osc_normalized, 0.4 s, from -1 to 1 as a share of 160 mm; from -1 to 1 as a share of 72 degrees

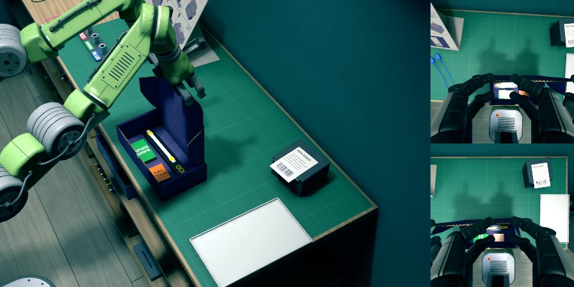R 703 -60 1098, 32 1 -95, 2 -100 0, 28, tips 19 -22 146, 18 22 147, -18 22 146, -18 -22 146. L 698 93 1097, 33 1 -95, 2 -100 0, 27, tips 18 22 147, 18 -22 146, -18 -22 147, -18 22 147. Base. Camera 230 -986 2033, 35 58 -73, 86 -51 0

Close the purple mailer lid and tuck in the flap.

[-0.003, 0.000, -0.101, 0.000, -0.033, 0.010, 0.56, 0.000, 0.000, 0.000, 0.000, 0.000, 0.000, 0.000, 0.000, 0.000, 0.000, 0.000, 0.000, -0.018, 0.000, -0.101, 0.001, -0.030, 0.011, 0.56, 0.000, 0.000, 0.000, 0.000, 0.000, 0.000, 0.000, 0.000, 0.000, 0.000, 0.000, 0.000, 0.000, 0.000, 0.000]
